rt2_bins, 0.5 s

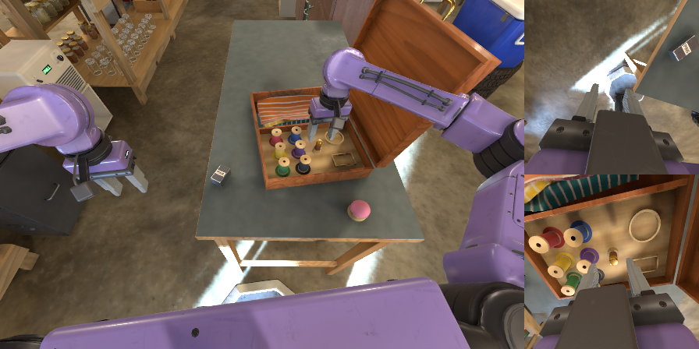R 542 -237 100, 0 0 -100, 1 -100 0, 52. L 390 255 162, 0 0 -100, 2 -100 0, 46. Base. Camera 119 -9 582, 53 -6 -84, -12 -99 0

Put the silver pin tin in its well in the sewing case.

0 119 189 131 128 128 96 113 128 128 128 128 128 128 130 128 128 128
